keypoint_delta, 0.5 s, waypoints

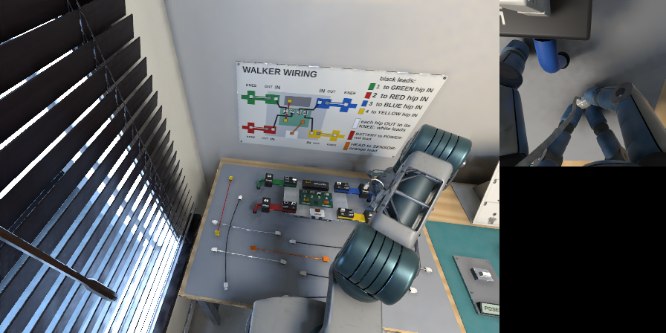R 536 786 535, 1 100 1, 77 -1 63, 92, tips 0 -93 157, 16 0 159, 0 18 158, -14 0 159. Base. Camera 805, 0 75 66, 100 0 0

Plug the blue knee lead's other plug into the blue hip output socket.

R501501499503499501497500494t500501500i495500500m500499498r506500500 B500500500
